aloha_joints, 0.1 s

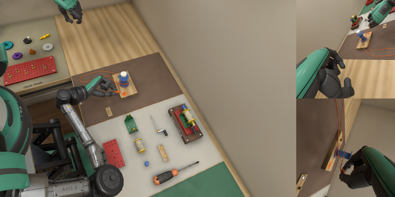R joints 58 17 -90 120 -16 -89 9, 431 65 72, 79 -40 -47, 45 89 0, 0, tips 16 40 124, 16 59 125, 7 45 63, -10 43 56, -22 42 51. L joints 114 107 -103 102 133 -68 -66, 396 431 171, 15 -22 -97, -57 78 -26, 14, tips 18 -27 106, 17 -67 107, 6 -44 74, -10 -40 66, -22 -40 59. Torso joints 238. Base. Camera 331 -373 785, 27 42 -87, 89 -45 6
[1.986, 1.863, -1.792, 1.781, 2.313, -1.193, -1.145, 0.14, 0.018, -0.027, 0.106, 0.017, -0.067, 0.107, 0.006, -0.044, 0.074, -0.010, -0.040, 0.066, -0.022, -0.040, 0.059, 1.012, 0.305, -1.567, 2.094, -0.282, -1.558, 0.155, 0.00, 0.016, 0.040, 0.124, 0.016, 0.059, 0.125, 0.007, 0.045, 0.063, -0.010, 0.043, 0.056, -0.022, 0.042, 0.051, 0.238, 0.000, 0.000, 0.000]

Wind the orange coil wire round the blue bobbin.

[1.987, 1.862, -1.789, 1.779, 2.312, -1.195, -1.143, 0.14, 0.017, -0.027, 0.107, 0.017, -0.067, 0.107, 0.006, -0.044, 0.074, -0.010, -0.040, 0.066, -0.021, -0.040, 0.059, 1.044, 0.459, -1.479, 2.113, -0.135, -1.407, 0.152, 0.00, 0.018, 0.065, 0.113, 0.021, 0.032, 0.112, 0.007, 0.045, 0.063, -0.010, 0.043, 0.055, -0.021, 0.041, 0.051, 0.237, 0.000, 0.000, 0.000]
